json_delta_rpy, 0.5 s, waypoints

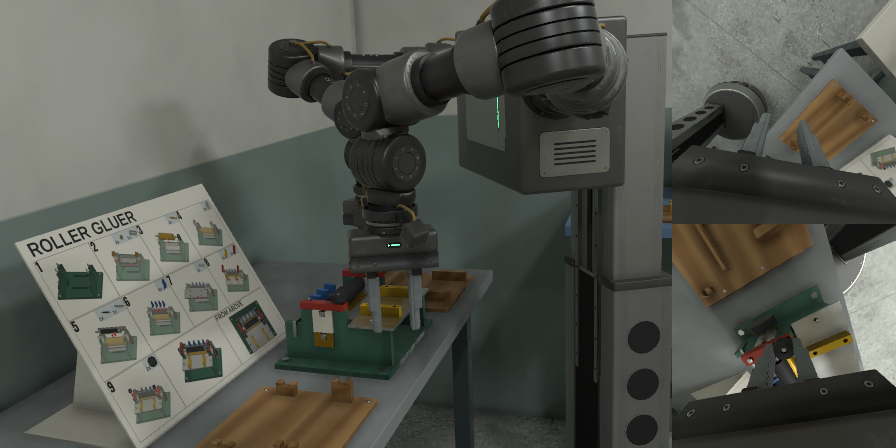R 328 -88 134, 0 0 -100, -73 68 0, 25. L 390 401 187, 0 0 -100, 100 -9 0, 38. Base. Camera 570 1337 527, -12 -97 -21, -99 13 -7

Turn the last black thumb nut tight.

{"right": {"position": {"x": -0.1, "y": -1.0, "z": 0.9}, "rotation": {"roll": 0.0, "pitch": -0.1, "yaw": 2.8}, "grip": 0.37}, "left": {"position": {"x": 0.0, "y": -0.1, "z": -0.1}}, "base": {"forward": -0.1, "left": 0.0, "turn_left": 0.0}}
